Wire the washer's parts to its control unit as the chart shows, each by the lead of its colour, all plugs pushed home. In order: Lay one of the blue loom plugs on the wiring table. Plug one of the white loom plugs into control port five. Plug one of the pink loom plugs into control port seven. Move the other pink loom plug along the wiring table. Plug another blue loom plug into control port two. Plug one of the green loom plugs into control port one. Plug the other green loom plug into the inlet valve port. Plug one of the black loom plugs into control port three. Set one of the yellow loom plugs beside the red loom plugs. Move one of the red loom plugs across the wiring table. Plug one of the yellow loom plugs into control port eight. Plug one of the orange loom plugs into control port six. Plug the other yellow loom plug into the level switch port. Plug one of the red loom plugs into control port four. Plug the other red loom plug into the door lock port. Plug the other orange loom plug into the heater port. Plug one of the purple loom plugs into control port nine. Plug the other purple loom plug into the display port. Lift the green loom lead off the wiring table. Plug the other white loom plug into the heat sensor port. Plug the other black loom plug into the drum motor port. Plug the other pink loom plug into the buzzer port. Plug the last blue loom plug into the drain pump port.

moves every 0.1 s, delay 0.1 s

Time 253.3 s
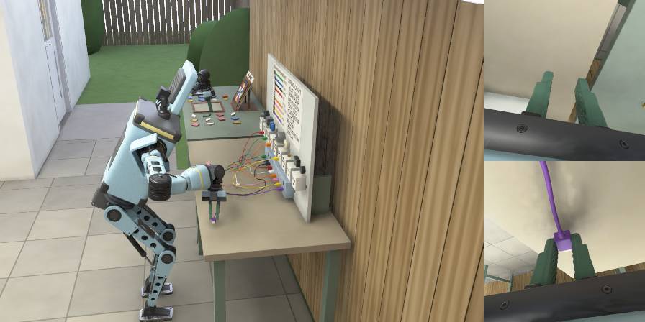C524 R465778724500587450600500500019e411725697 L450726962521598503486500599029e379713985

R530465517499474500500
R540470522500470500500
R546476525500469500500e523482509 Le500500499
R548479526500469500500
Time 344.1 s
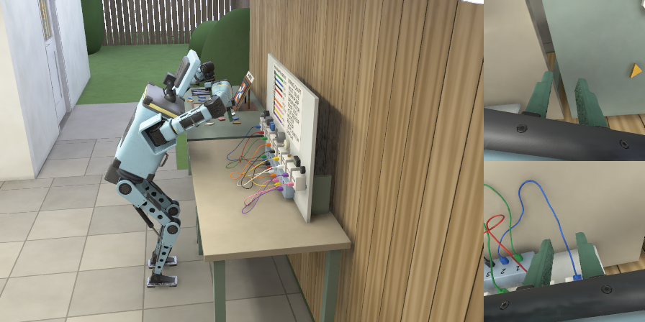C524 R482732929521598503486500599030e463687851 L453725999520598495526500597030e394715999

hold
hold
hold
hold
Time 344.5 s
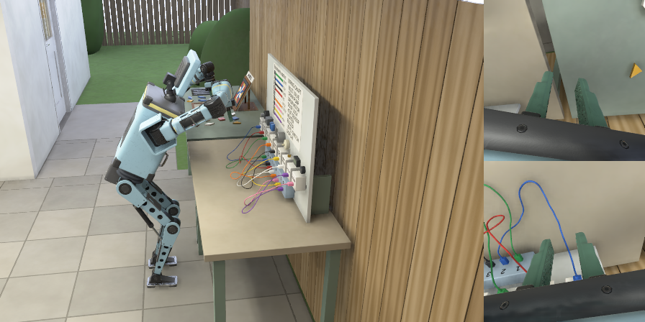C524 R482732929521598503486500599030e463687852 L453725999520598495526500597030e394715999

hold
hold
hold
hold
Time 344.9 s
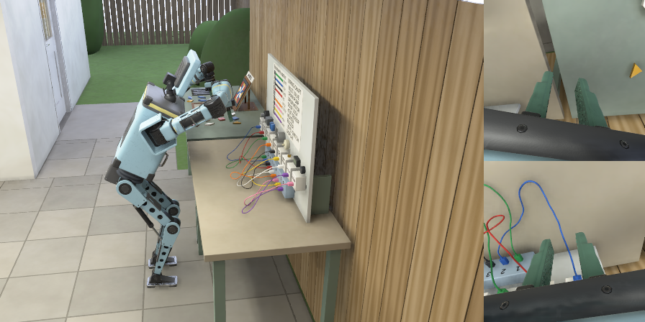C524 R482732929521598503486500599030e463687852 L453725999520598495526500597030e394715999

done
